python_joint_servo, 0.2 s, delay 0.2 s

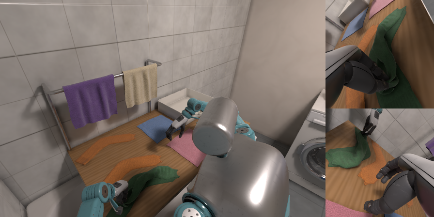R joints 86 60 -50 127 99 -67 -6, 464 -143 122, 6 16 -99, 34 92 17, 55, tips 15 12 124, 21 82 125, 4 82 125. L joints 115 83 -97 126 108 -57 -30, 440 268 40, -1 1 -100, -38 92 1, 0, tips 13 -38 125, 21 -48 125, 4 -49 125. Torso joints 135. Base. Camera 30 456 762, 57 -64 -51, -75 -66 -1
right.servo_j([1.497, 1.050, -0.867, 2.212, 1.726, -1.163, -0.104])
right.gripper.move(0.055)
right.move_thumb(0.015, 0.012, 0.124)
right.move_index(0.021, 0.082, 0.125)
right.move_middle(0.004, 0.082, 0.125)
left.servo_j([2.013, 1.455, -1.692, 2.204, 1.889, -1.002, -0.515])
left.gripper.move(0.000)
left.move_thumb(0.013, -0.038, 0.125)
left.move_index(0.021, -0.048, 0.125)
left.move_middle(0.004, -0.049, 0.125)
torso.move(0.135)
base.move(0.000, 0.000, 0.000)

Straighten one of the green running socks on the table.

right.move_thumb(0.015, 0.011, 0.124)
left.servo_j([1.981, 1.468, -1.700, 2.168, 1.950, -1.006, -0.677])
left.move_thumb(0.016, -0.050, 0.121)
left.move_index(0.021, -0.041, 0.122)
left.move_middle(0.005, -0.047, 0.124)
